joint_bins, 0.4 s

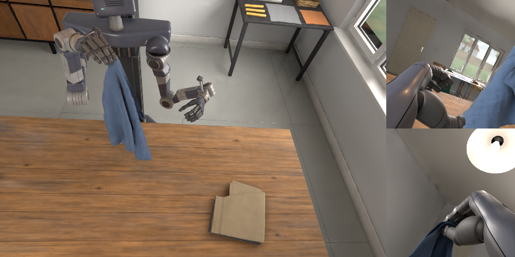R joints -14 93 -7 83 36 -63 3, 508 84 1484, 60 73 -32, 20 24 95, 0, tips 17 39 125, 21 53 126, 4 48 126, -12 47 122, -28 49 109. L joints 67 18 3 107 98 -94 5, 377 359 1063, 48 -85 -22, -82 -35 -45, 61, tips 15 -9 124, 21 -85 126, 4 -85 125, -13 -85 121, -27 -87 109. Torso joints 531. Base. Camera 1178 271 2044, -58 11 -81, 2 99 12

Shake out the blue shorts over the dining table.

123 132 125 122 122 132 131 0 128 128 128 128 128 128 128 128 128 128 128 128 128 128 128 129 110 130 133 125 126 126 160 128 128 128 128 128 128 128 128 128 128 128 128 128 128 128 128 128 128 128
